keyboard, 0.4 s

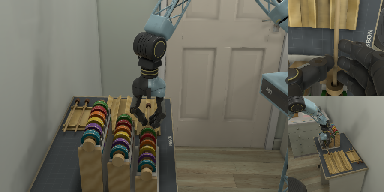R 17 636 1090, -1 100 1, 100 1 -4, 2, tips 0 -14 175, 30 11 179, 0 11 178, -30 12 179. Base. Camera 727, 0 44 90, 100 0 0

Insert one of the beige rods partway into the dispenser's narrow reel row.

> w2 z3 thumb 0 -8 2 index 0 6 1 middle 0 6 1 ring 0 6 1 B 0 0 0.1
